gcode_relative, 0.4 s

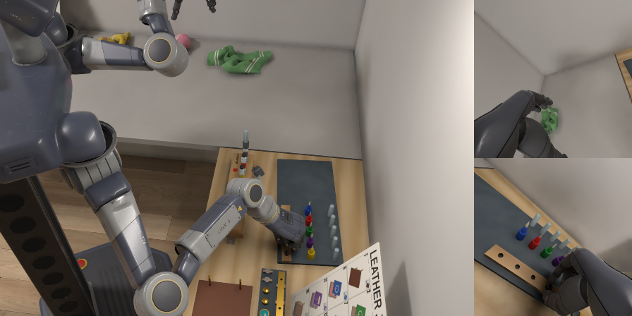R 492 -342 28, -1 0 -100, 89 -45 -1, 6, tips 15 32 124, 16 61 125, 6 43 74, -10 40 66, -21 40 59. L 478 262 381, 0 0 -100, -100 0 0, 96, tips 15 12 123, 21 -106 124, 4 -106 125, -13 -107 122, -28 -104 102. Base. Camera 97 -908 1041, 28 63 -72, 91 -40 0

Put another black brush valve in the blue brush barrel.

T1 G91 G1 X-0.2 Y0.5 Z2.7 A0.0 B0.0 C0.0 S0.5
T1 M100 (thumb) 0.6 3.6 -0.3
T1 M100 (index) 0.6 -3.4 -1.2
T1 M100 (middle) 1.1 0.1 -4.4
T1 M100 (ring) 0.0 0.0 -4.3
T1 M100 (little) 0.0 0.0 -2.1
